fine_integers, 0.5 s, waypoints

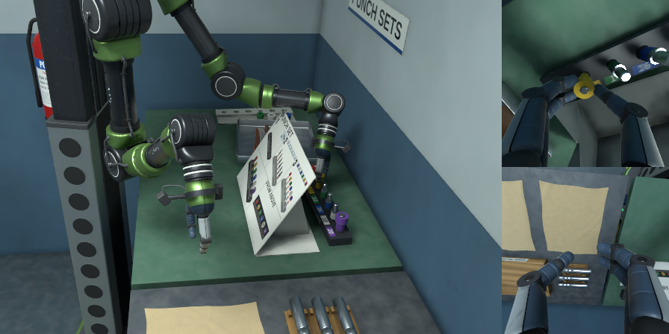R 307 -478 1098, 0 0 -100, -37 93 0, 34, tips 0 -26 146, 12 25 147, -12 25 147. L 605 129 906, 0 0 -100, -24 -97 0, 21, tips 0 19 146, 12 -19 146, -12 -18 146. Base. Camera 453 -1310 1798, -5 85 -52, 100 8 4
30714,-47839,109758,5945,-30814,23,3402,0,-2600,14554,1151,2498,14655,-1152,2527,14652,60467,12869,90569,31178,-3811,-76,2086,0,1932,14575,1152,-1895,14650,-1152,-1833,14600,0,0,0

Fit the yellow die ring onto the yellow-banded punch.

30677,-47845,109780,5945,-30815,37,3433,0,-2618,14580,1152,2532,14678,-1151,2556,14672,60413,12854,90575,31184,-3811,-74,2585,0,2286,14599,1152,-2172,14704,-1151,-2103,14648,-7,6,0
